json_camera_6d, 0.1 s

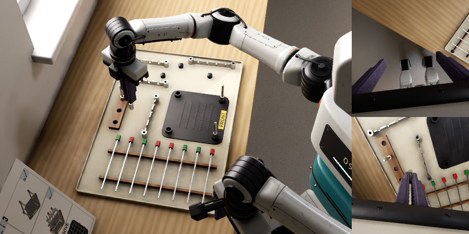R -133 -58 1483, 3 59 80, 75 52 -41, 6. L 125 256 1047, 4 60 80, -44 -71 55, 128. Camera 1260, -4 -60 -80
{"right": {"position": [-0.133, -0.058, 1.483], "rotation": [0.662, -0.613, 0.431, 0.749, 0.522, -0.408], "gripper": 0.006}, "left": {"position": [0.125, 0.256, 1.047], "rotation": [-0.896, 0.376, -0.235, -0.442, -0.710, 0.548], "gripper": 0.128}}

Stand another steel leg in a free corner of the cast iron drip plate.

{"right": {"position": [-0.073, -0.037, 1.464], "rotation": [0.662, -0.614, 0.429, 0.749, 0.513, -0.420], "gripper": 0.000}, "left": {"position": [0.125, 0.256, 1.047], "rotation": [-0.896, 0.376, -0.237, -0.443, -0.709, 0.548], "gripper": 0.128}}
